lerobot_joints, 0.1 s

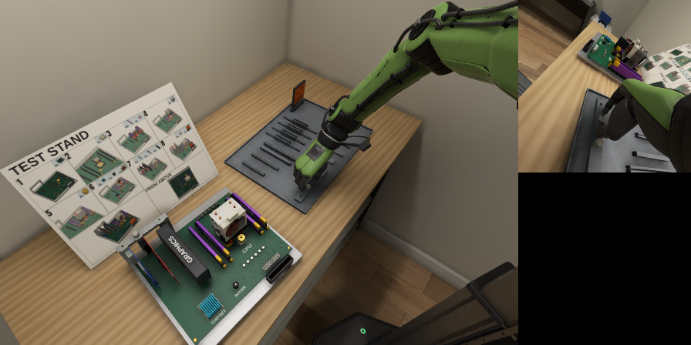R joints -58 52 62 36 41, 51 -533 30, 1 -2 -100, 98 21 0, 14, tips 15 27 124, 15 67 125, 6 44 74, -10 40 66. Torso joints 889. Base. Camera 390 -117 730, -25 -57 -78, -91 41 0
{"j1.pos": -58.1, "j2.pos": 52.3, "j3.pos": 61.7, "j4.pos": 36.1, "j5.pos": 41.3, "grip.pos": 14, "thumb_x.pos": 15.1, "thumb_y.pos": 26.9, "thumb_z.pos": 123.9, "index_x.pos": 15.1, "index_y.pos": 67.3, "index_z.pos": 125.0, "middle_x.pos": 6.4, "middle_y.pos": 44.1, "middle_z.pos": 74.1, "ring_x.pos": -9.8, "ring_y.pos": 40.0, "ring_z.pos": 65.9, "t1.pos": 888.9, "forward.pos": 0.0, "left.pos": 0.0, "turn_left.pos": 0.0}

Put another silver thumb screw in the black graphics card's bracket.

{"j1.pos": -57.7, "j2.pos": 51.9, "j3.pos": 61.4, "j4.pos": 36.2, "j5.pos": 40.8, "grip.pos": 15, "thumb_x.pos": 15.2, "thumb_y.pos": 26.7, "thumb_z.pos": 123.9, "index_x.pos": 15.6, "index_y.pos": 67.3, "index_z.pos": 124.9, "middle_x.pos": 6.4, "middle_y.pos": 44.0, "middle_z.pos": 74.2, "ring_x.pos": -9.9, "ring_y.pos": 40.3, "ring_z.pos": 65.7, "t1.pos": 888.9, "forward.pos": 0.0, "left.pos": 0.0, "turn_left.pos": 0.0}
